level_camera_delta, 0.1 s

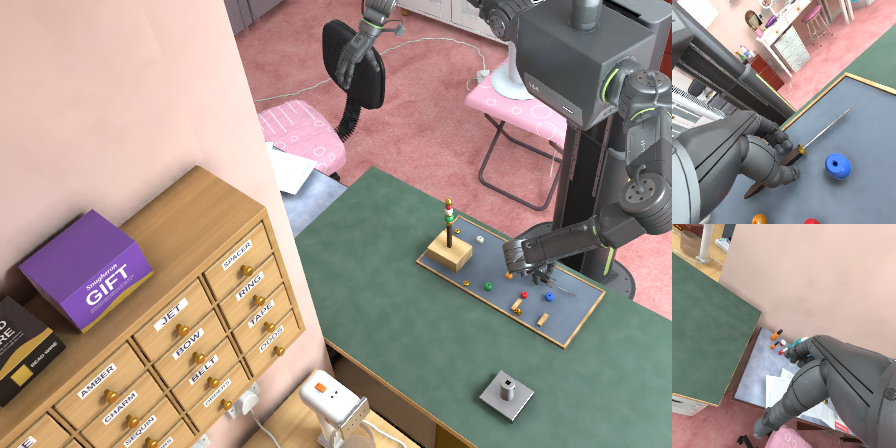R -90 1117 1451, 0 100 0, -84 0 -54, 81, tips 13 -10 103, 18 89 104, 3 90 105, -11 90 102, -24 88 86. L 306 1413 982, 0 100 0, -66 0 -75, 22, tips 12 -22 105, 20 -57 106, 5 -57 105, -8 -34 55, -18 -33 50. Base. Camera 1433, -11 76 65, 99 14 0

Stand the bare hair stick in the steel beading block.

R500500500 L500502500500500500490t500494500i500506500m500505500r500499501l500500500 B500500500
